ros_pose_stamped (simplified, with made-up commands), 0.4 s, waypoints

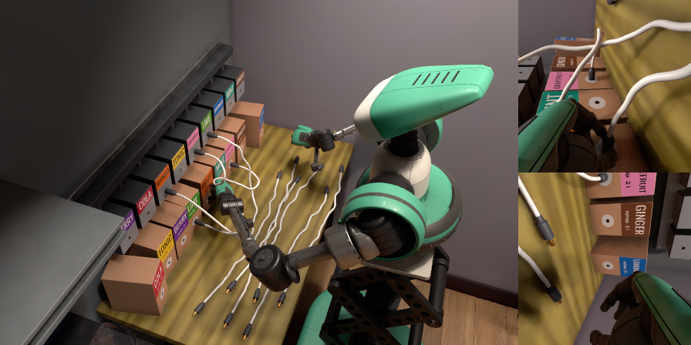R 395 -406 112, 2 -74 -67, 100 3 0, 15, tips 15 26 124, 15 69 125, 7 43 74, -10 41 66, -21 39 59. L 622 -42 57, 74 -7 -67, 0 99 -10, 3, tips 17 -36 123, 17 -64 126, 6 -44 69, -10 -41 61, -21 -40 54. Base. Camera 43 982 1264, 27 -68 -68, -93 -37 0
right_pose: {position: {x: 0.3948, y: -0.4056, z: 0.1122}, orientation: {x: 0.636, y: 0.656, z: -0.283, w: 0.290}}
right_gripper: {position: 0.0153}
right_thumb: {thumb_x: 0.0146, thumb_y: 0.0256, thumb_z: 0.1239}
right_index: {index_x: 0.0153, index_y: 0.0685, index_z: 0.1253}
right_middle: {middle_x: 0.0066, middle_y: 0.0434, middle_z: 0.0737}
right_ring: {ring_x: -0.0097, ring_y: 0.0407, ring_z: 0.0659}
right_little: {little_x: -0.0210, little_y: 0.0393, little_z: 0.0595}
left_pose: {position: {x: 0.6222, y: -0.0423, z: 0.0568}, orientation: {x: -0.019, y: 0.913, z: -0.048, w: 0.404}}
left_gripper: {position: 0.0033}
left_thumb: {thumb_x: 0.0166, thumb_y: -0.0357, thumb_z: 0.1234}
left_index: {index_x: 0.0166, index_y: -0.0643, index_z: 0.1258}
left_middle: {middle_x: 0.0064, middle_y: -0.0438, middle_z: 0.0693}
left_ring: {ring_x: -0.0097, ring_y: -0.0407, ring_z: 0.0609}
left_little: {little_x: -0.0213, little_y: -0.0400, little_z: 0.0543}
base: {forward: 0.0000, left: 0.0000, turn_left: 0.000}

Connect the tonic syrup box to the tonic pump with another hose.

right_pose: {position: {x: 0.3947, y: -0.4055, z: 0.1123}, orientation: {x: 0.636, y: 0.656, z: -0.283, w: 0.290}}
right_gripper: {position: 0.0151}
right_thumb: {thumb_x: 0.0147, thumb_y: 0.0254, thumb_z: 0.1239}
right_index: {index_x: 0.0152, index_y: 0.0683, index_z: 0.1253}
right_middle: {middle_x: 0.0065, middle_y: 0.0435, middle_z: 0.0734}
right_ring: {ring_x: -0.0097, ring_y: 0.0408, ring_z: 0.0653}
right_little: {little_x: -0.0216, little_y: 0.0393, little_z: 0.0596}
left_pose: {position: {x: 0.6191, y: -0.0417, z: 0.0664}, orientation: {x: -0.023, y: 0.913, z: -0.047, w: 0.404}}
left_gripper: {position: 0.0168}
left_thumb: {thumb_x: 0.0144, thumb_y: -0.0243, thumb_z: 0.1248}
left_index: {index_x: 0.0147, index_y: -0.0690, index_z: 0.1256}
left_middle: {middle_x: 0.0064, middle_y: -0.0431, middle_z: 0.0740}
left_ring: {ring_x: -0.0097, ring_y: -0.0407, ring_z: 0.0642}
left_little: {little_x: -0.0214, little_y: -0.0393, little_z: 0.0605}
